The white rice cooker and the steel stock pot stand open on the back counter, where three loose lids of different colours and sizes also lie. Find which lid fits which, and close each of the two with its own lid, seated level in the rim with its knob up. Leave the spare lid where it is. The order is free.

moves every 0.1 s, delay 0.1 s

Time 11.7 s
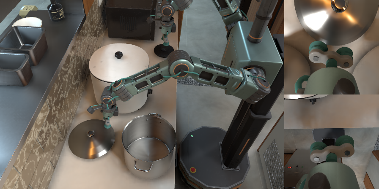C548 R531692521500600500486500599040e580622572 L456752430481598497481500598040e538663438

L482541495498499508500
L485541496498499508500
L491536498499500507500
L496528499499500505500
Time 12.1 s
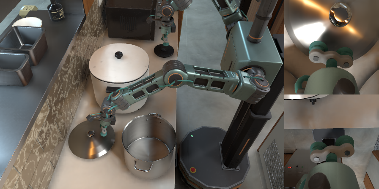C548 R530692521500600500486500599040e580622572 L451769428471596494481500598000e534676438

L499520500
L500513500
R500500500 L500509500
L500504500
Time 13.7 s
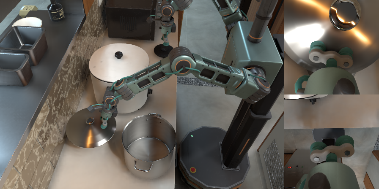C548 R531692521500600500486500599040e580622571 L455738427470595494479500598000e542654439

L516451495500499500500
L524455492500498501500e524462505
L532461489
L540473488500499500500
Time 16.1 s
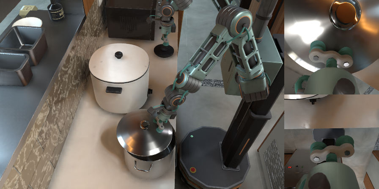C548 R531692521500600500486500599040e580622572 L520720405471595492473500596000e580613440

L513506496500500499500e501500497
L509506497e499501497
L505507498e496502498
L502506499e495503498
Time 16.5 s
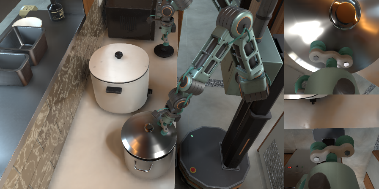C548 R531692521500600500486500599040e580622572 L524723404472596492473500596000e580613439

L500506500e495503498
L500506501e495504498
L500506500e496503499
L501504500e497504499
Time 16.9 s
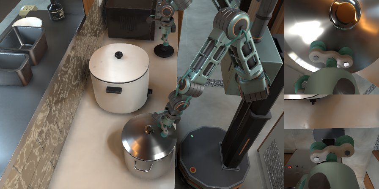C548 R531692521500600500486500599040e580622572 L524727404472596492473500596000e577615438

L501503500
hold
L500500500500500500500
L500500500
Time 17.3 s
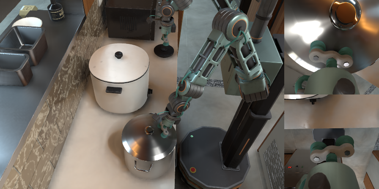C548 R531692521500600500486500599040e580622571 L524727404472596492473500596000e577615438

hold
L500501500500500500530
hold
hold
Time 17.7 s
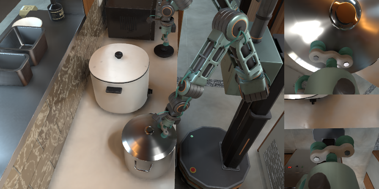C548 R531692521500600500486500599040e580622571 L524728404472596492473500596040e577615438

hold
L500499500
L500491500
L503482501500500499500
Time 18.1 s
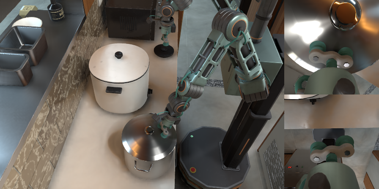C548 R530692521500600500486500599040e580622571 L524725404472596492473500596040e578615438

L512470504502500494500
L523463507504499488500
L533470511504499485500
L539481512504500485500
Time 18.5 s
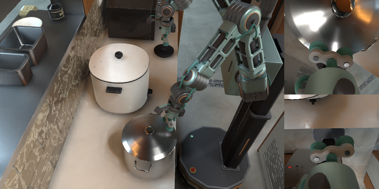C548 R531692521500600500486500599040e580622571 L533713407486599496473500596040e590609442

L534489511504500487500
L525494508503499490500
L513498504
hold
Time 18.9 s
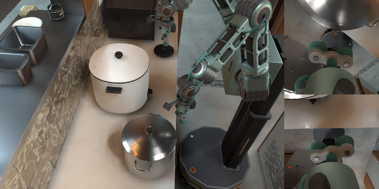C548 R531692521500600500486500599040e580622571 L544710410499600500472500596040e596607445

hold
hold
hold
L501500500
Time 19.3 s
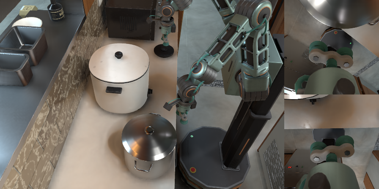C548 R531692521500600500486500599040e580622571 L544710410500600500472500596040e596607445

hold
hold
hold
hold
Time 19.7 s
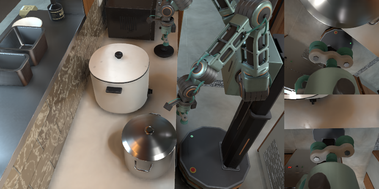C548 R531692521500600500486500599040e580622571 L544710410500600500472500596040e596607445

hold
hold
hold
hold
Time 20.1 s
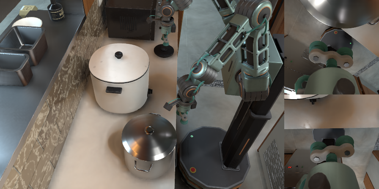C548 R531692521500600500486500599040e580622571 L544710410500600500472500596040e596607445

hold
hold
hold
hold
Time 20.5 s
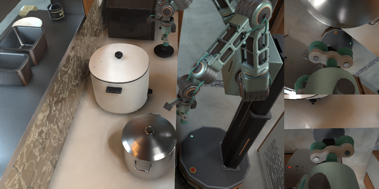C548 R531692521500600500486500599040e580622571 L544710410500600500472500596040e596607445

done
